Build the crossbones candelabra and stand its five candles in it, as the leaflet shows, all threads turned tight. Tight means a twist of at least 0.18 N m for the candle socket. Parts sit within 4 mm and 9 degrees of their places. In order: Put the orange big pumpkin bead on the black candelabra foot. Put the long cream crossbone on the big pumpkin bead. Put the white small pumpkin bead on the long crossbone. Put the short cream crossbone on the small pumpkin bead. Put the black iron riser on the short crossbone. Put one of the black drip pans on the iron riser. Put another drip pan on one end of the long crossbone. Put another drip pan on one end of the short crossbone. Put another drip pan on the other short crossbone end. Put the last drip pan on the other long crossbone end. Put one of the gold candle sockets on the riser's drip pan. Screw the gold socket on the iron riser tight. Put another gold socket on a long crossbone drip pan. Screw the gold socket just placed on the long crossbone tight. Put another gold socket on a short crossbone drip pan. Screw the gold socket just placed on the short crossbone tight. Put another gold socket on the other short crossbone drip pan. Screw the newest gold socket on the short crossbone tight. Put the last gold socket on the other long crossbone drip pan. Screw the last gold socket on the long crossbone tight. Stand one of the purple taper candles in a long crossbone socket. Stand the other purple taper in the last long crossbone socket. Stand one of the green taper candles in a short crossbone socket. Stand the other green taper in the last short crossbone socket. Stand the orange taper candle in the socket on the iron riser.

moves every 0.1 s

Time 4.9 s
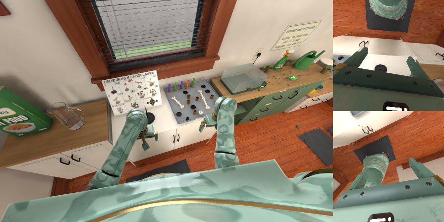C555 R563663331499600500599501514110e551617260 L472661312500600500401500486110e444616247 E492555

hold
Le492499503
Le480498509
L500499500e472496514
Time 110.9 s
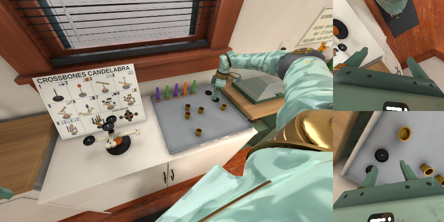C547 R577628397499600499465499406062e593547332 L413579250500600500455500411110e374539190 E463548

R515502505501505499500
R507501503
R504500502500501500500
R502500501
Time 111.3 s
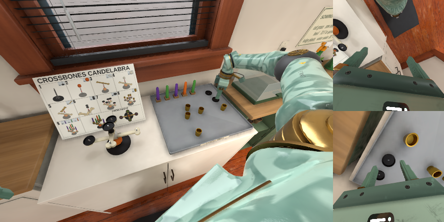C547 R582629399500600500461500408062e592548332 L413579250500600500455500411110e374539190 E463548

hold
hold
hold
hold
R499506499
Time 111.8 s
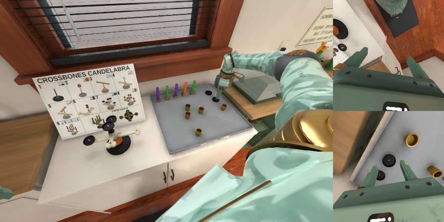C547 R582629399500600500461500408062e592548332 L413579250500600500455500411110e374539190 E463548

R498512499
R498516500
R499518500
R499515499
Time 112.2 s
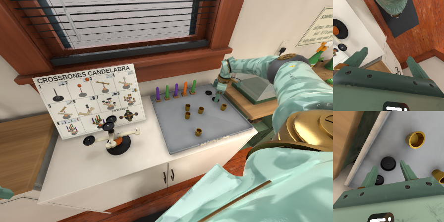C547 R581636399500600500461500408062e589551334 L413579250500600500455500411110e374539190 E463548

R500510499
R500506500
R500504500
R500502500
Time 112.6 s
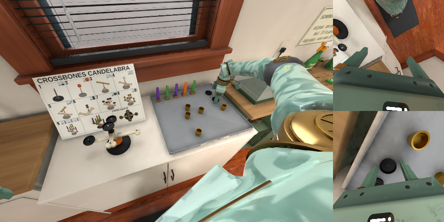C547 R581639399500600500461500408062e588553334 L413579250500600500455500411110e374539190 E463548

hold
hold
R500499499500501500477
hold
R501500500500500500500
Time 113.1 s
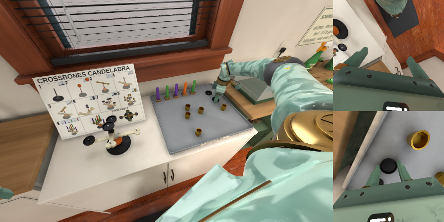C547 R581639399500600500460500408046e588553334 L413579250500600500455500411110e374539190 E463548

hold
R500498500
R500492500500500500493
R499483499500500500504
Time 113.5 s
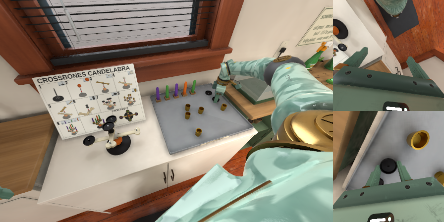C547 R581638399500600500460500408045e588552334 L413579250500600500455500411110e374539190 E463548

R493472494
R484467488500501500500
R472474479500502500500
R462485472500503500500
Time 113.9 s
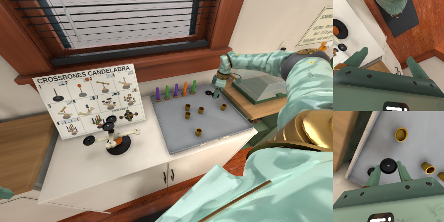C547 R574627394500600500459500409045e596546330 L413579250500600500455500411110e374539191 E463548

R458490469500504501500
R457492467499504501500
R456493467499503501500
R456493467499503501500
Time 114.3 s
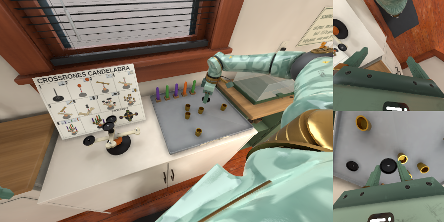C547 R556623380500600501454501411045e599545327 L413579250500600500455500411110e374539190 E463548

R457493467499503501500e494495505
R457493467499503500500
R457492468499503500500
R457493468499504501500
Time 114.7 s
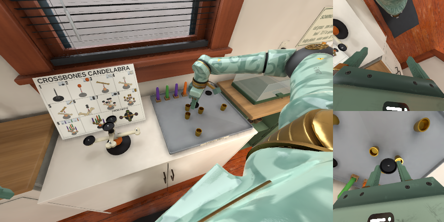C547 R537620366501600500450500413045e595543330 L413579250500600500455500411110e374539191 E463548

R457493467499504501500
R457493467500503500500
R457492467500503500500
R457493467499503501500e469496515
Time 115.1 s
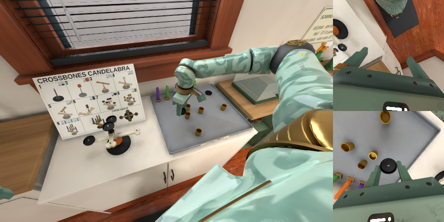C547 R518617352501600501445501416045e585543336 L413579250500600500455500411110e374539190 E463548

R457493468499503501500
R457492468499503501500
R458492467499503500500
R458493467500503500500
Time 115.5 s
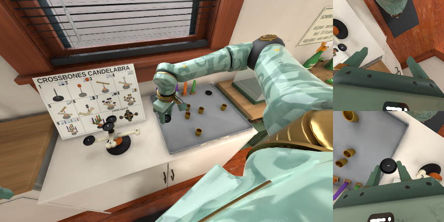C547 R499614338500600500441500419045e569542342 L413579250500600500455500411110e374539190 E463548

R457493468500504501500
R458493468499504501500
R458492468499503500500
R458492468500503500500
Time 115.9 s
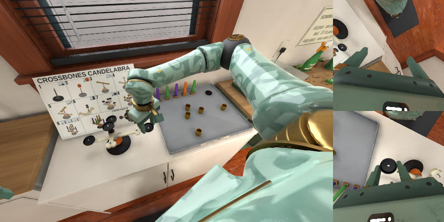C547 R480611325501600500437500422045e547542345 L413579250500600500455500411110e374539190 E463548

R458492468500503501500
R458493468500503501500
R459493469499503501500
R463493471499503500500
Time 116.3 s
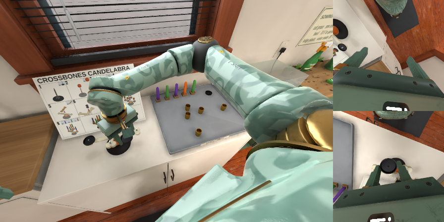C547 R461608311500600500433500426045e526543341 L413579250500600500455500411110e374539191 E463548

R473495479
R484497488500501501500
R493498494
R497498497
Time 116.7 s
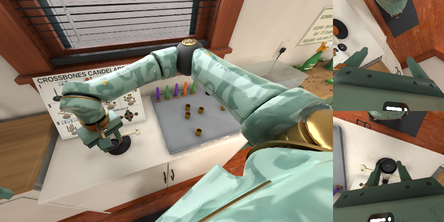C547 R452606305500600500431500427045e516543337 L413579250500600500455500411110e374539190 E463548

hold
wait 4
R500500499
hold
hold
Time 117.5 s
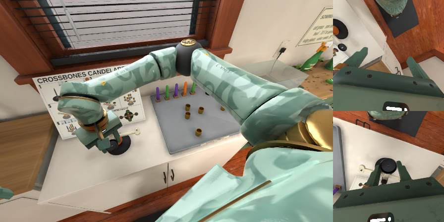C547 R452606304500600500432500427045e516543337 L413579250500600500455500411110e374539190 E463548

hold
R498499503
R494500507
R491501510
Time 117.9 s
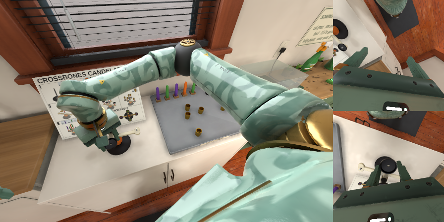C547 R450607306500600500432500427045e515543337 L413579250500600500455500411110e374539190 E463548

R490502511501500500500
R492504508
R496507504
R499509501
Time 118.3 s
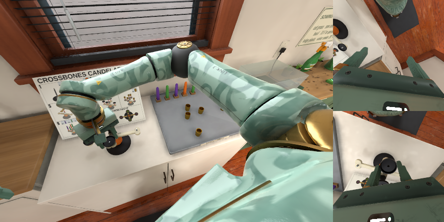C547 R447609310500600500432500427045e514544336 L413579250500600500455500411110e374539190 E463548

R500509500
R500509500
R501507500
R501504500
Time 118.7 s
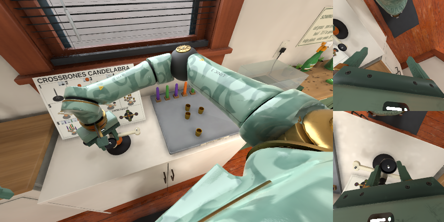C547 R447613310500600500432500427045e514546336 L413579250500600500455500411110e374539190 E463548

hold
hold
R500500499500500500517
hold
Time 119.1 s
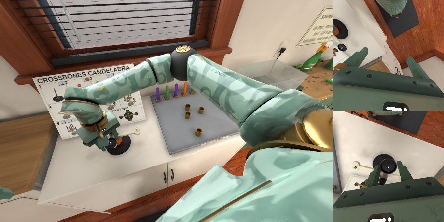C547 R447613309500600501432500427062e513546336 L413579250500600500455500411110e374539190 E463548

hold
hold
R500498500
R501490501
R503482501
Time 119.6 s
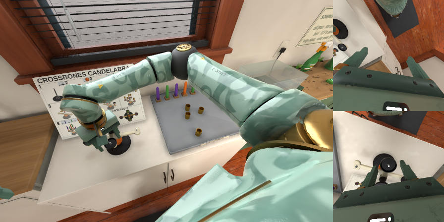C547 R447610310500600501432500427062e514545336 L413579250500600500455500411110e374539190 E463548

R511478505499497499500
R521479511499493499500
R533489519499489498500
R543500524499486497500
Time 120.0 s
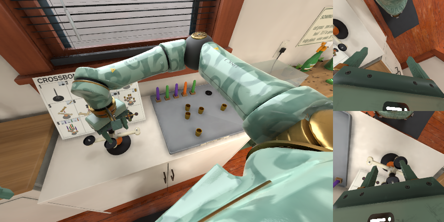C547 R459604316502600499441500419062e523539340 L413579250500600500455500411110e374539190 E463548

R548505526498485497500
R550505527498484497500
R550505527499484497500
R550505527500484497500
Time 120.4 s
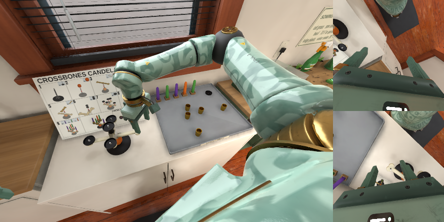C547 R480606327506600497462500407062e543538344 L413579250500600500455500411110e374539190 E463548

R549505529500484496500
R549506530500484496500
R548507531500484496500
R547507532500484496500
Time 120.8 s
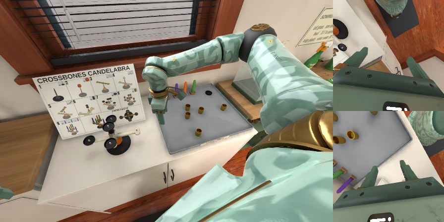C547 R501609340511599498486500401062e563536343 L413579250500600500455500411110e374539190 E463548

R546507534500485496500
R546508536501485496500
R545508537501485496500e527497491
R543508538501485496500
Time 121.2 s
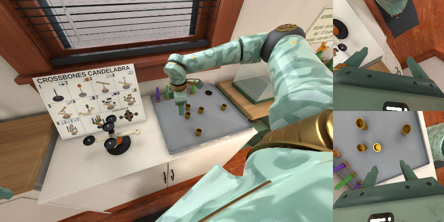C547 R521612355516599501509500400062e577535339 L413579250500600500455500411110e374539190 E463548

R542509539501485496500
R541509540502485496500
R540509541502485496500
R539510542502485496500e511509495
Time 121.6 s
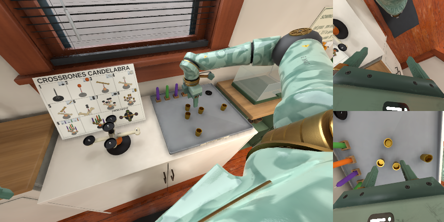C547 R538617372520598506531500405062e586537336 L413579250500600500455500411110e374539190 E463548

R538510543502486497500
R537511544502486497500
R537511544503486497500
R536510544503485497500
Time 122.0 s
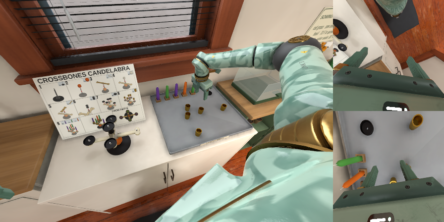C547 R555622391521597512551500414062e588540335 L413580250500600500455500411110e374539190 E463548

R537510544503485497500
R536510544503486497500
R534510542503487497500
R530509538503488497500
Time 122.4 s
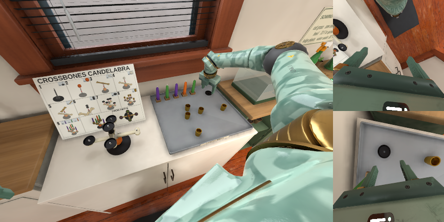C547 R570626409522596519567500426062e584544337 L413579250500600500455500411110e374539190 E463548

R522505527502491498500
R512502515502495499500
R506501508
R504501505501499500500
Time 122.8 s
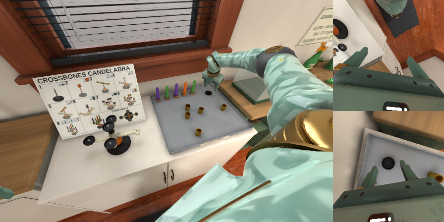C547 R575628415521595522572500431062e581547338 L413579250500600500455500411110e374539190 E463548

hold
hold
hold
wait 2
R499506500
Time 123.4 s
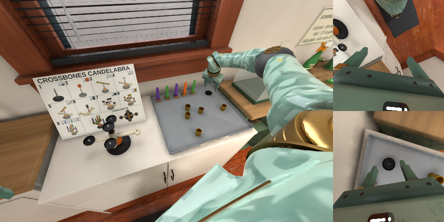C547 R575628416521595523572501431062e580548338 L413579250500600500455500411110e374539190 E463548

R499512500500499499500
R499518500
R498520500
R499516500
